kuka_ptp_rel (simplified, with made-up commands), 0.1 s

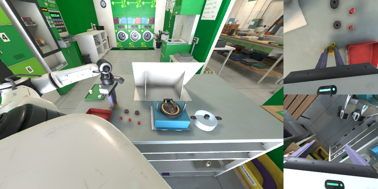R joints -27 125 50 99 -56 100 -145, 397 -333 1138, 0 0 -100, 0 100 0, 128. L joints 119 107 -118 113 -98 93 -44, 291 520 880, 0 0 -100, -79 -62 0, 25. Torso joints 344. Base. Head 48 39. Camera 127 64 1324, 52 58 -63, 74 -67 0

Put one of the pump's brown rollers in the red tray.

L: PTP_REL {A1 0.05, A2 -0.21, A3 0.43, A4 0.05, A5 0.28, A6 0.44, A7 0.19}
L: GRIP(33.3)
